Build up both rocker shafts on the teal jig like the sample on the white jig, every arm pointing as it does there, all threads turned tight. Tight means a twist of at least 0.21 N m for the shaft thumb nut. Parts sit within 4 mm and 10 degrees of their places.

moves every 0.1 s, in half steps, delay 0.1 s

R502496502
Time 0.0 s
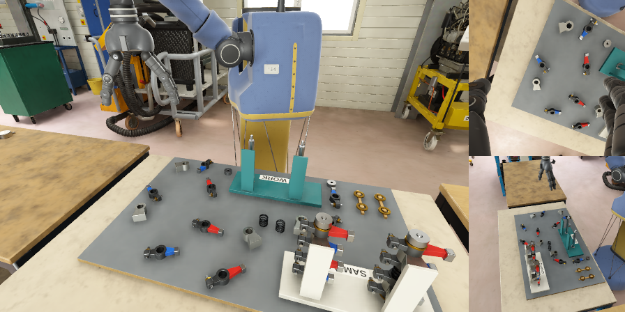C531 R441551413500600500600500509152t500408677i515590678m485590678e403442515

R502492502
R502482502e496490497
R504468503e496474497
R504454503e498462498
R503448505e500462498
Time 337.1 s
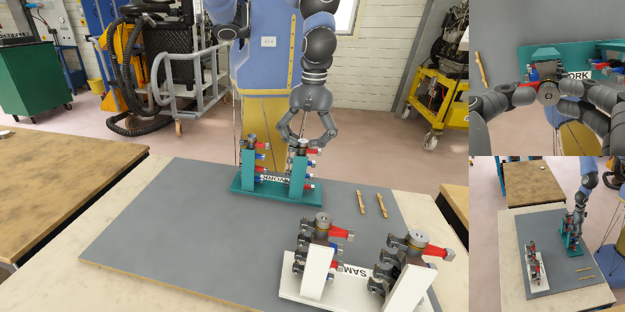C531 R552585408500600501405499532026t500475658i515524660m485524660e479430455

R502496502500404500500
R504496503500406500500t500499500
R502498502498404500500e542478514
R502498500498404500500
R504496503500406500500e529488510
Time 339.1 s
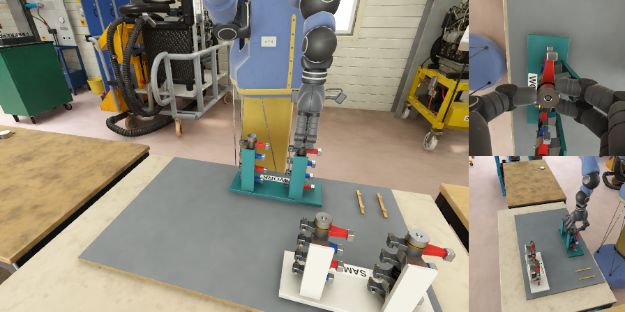C531 R552585408499600500470499405021t500477658i515519660m485521660e480429455

R500498502500592500500t500506498i500496499m500494498
R502496502500594500500m500494498
R502498502500596500500m500495498
R501498504500596500500
R501498504500596500500e482532486
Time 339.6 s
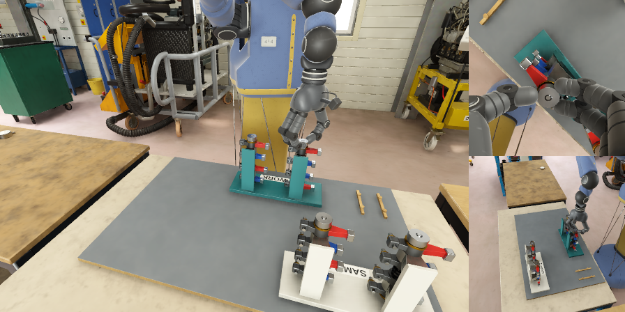C531 R552585408499600501409500459019t500478658i515518660m485520660e467443449

R501498504500596500500
R501498506500596500500
R501498506500596500500e482534488
R501498506502596500500
R503498507500596500500
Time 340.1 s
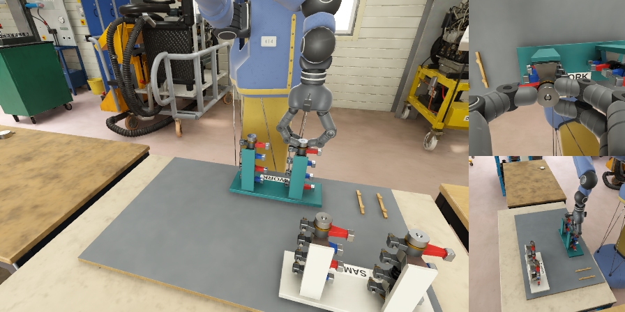C531 R552585408500600501413500548019t500478659i515518660m485520660e461451446

R503500507500596500500e483532491
R503498507500594500500
R505498507500592500500
R505500507500588500500e499512496
R505498505500586500500
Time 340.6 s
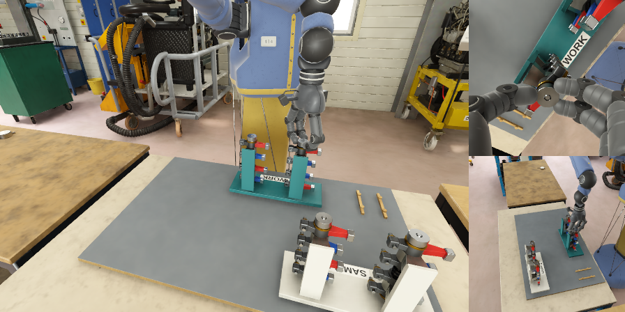C531 R552585408501600501485499599019t500477659i515518660m485520660e456460444

R507498505500590500500e495522493
R505500505500596500500e491528492
R505498505500596500500
R505498505500596500500
R507498505500596500500e493526493
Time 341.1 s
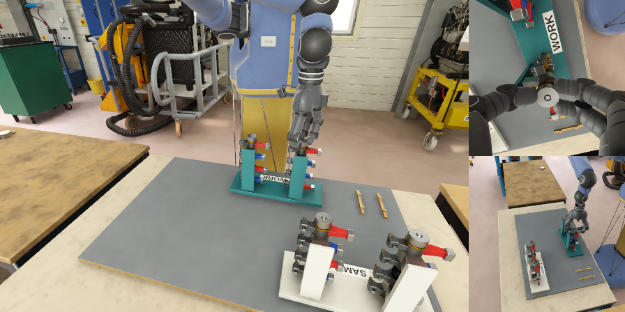C531 R552585408502600500567499574019t500477659i515518660m485520660e454464443

R507498503500596500500e497522493
R506498503500596500500e500526492
R506498503500596500500
R506498503500596500500e497524493
R506498501500596500500
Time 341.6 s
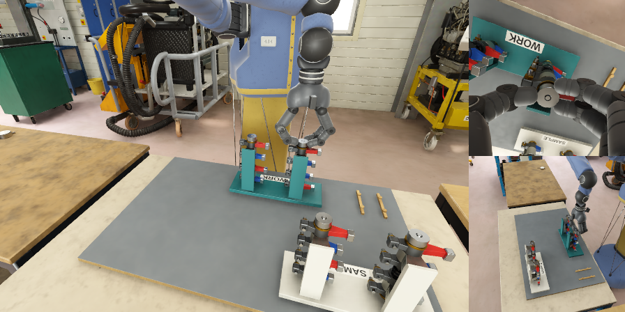C531 R552585408501600499600499491019t500477659i515518660m485520660e452471441

R506498501500596500500e499522494
R504498501500594500500
R504498501500596500500
R504500501500590500500e504498499
R504498501500576500500e517448509
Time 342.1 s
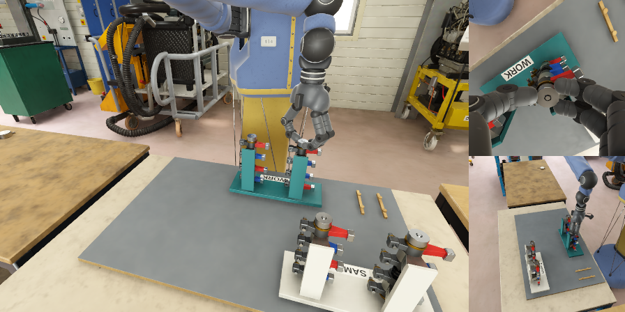C531 R552585408500600499552499415019t500478659i515518660m485520660e452477439

R504498501500550500500e519448510
R502498502500522500500
hold
Rt500505497i500498499
Rt500504498m500497499
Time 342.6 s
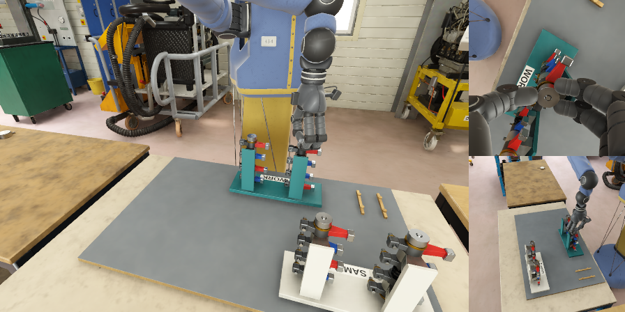C531 R552585408499600499515499401019t500478659i515518660m485520660e454469441

Rt500502499i500499499m500498499e504494501
R502498500500498500500t500500501i500499500m500501500e506484503
R502498502500496500500t500499500i500501500m500502500e509482504
R502498502t500497500i500503500m500503500e507482505
R502498500500494500500i500503500m500503500e506486503
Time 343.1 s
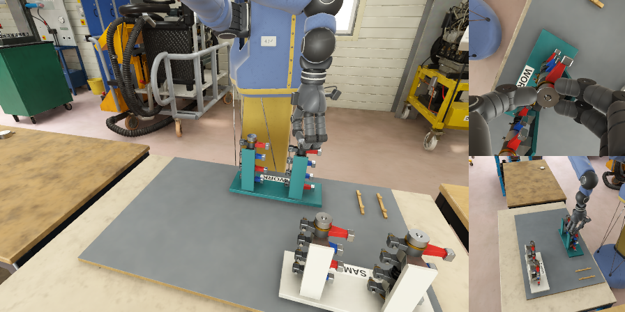C531 R552585408499600499516499401021t500477659i515519660m485521660e456465441

R502498502500488500500
R504498503498464500500m500501500
R502498502498430500500i500502500e503486505
R502496502500412500500t500501500i500502500
R504496503500412500500t500501500i500502500
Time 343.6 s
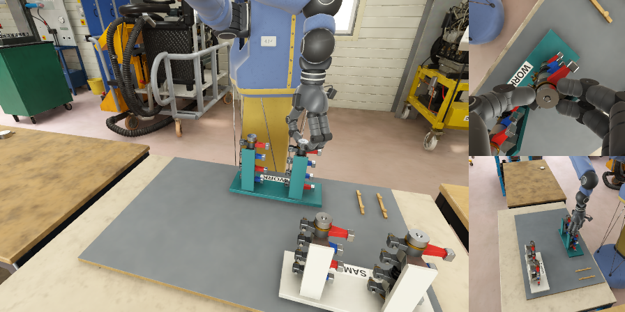C531 R552586408500600499545499410026t500474659i515522660m485524660e457461443

R502498502500412500500
R502498500500410500500
R502496500500406500500
R502496502500406502500
R504498503498404500500e513478507
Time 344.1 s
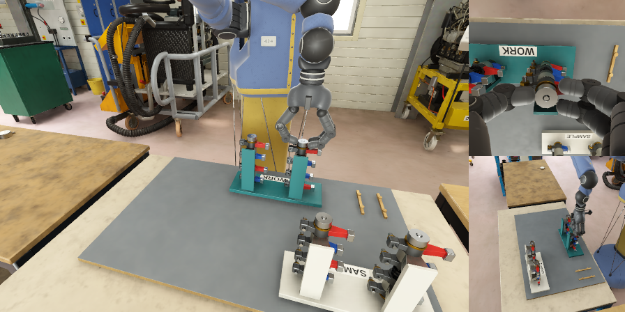C531 R552585408501600499597499477027t500474659i515524660m485524660e458457444

R504498501500404500500
R502496500500404500500
R502498502500404500500e515476509
R504496503498402500500t500502499
R504496503498404500500e521474508
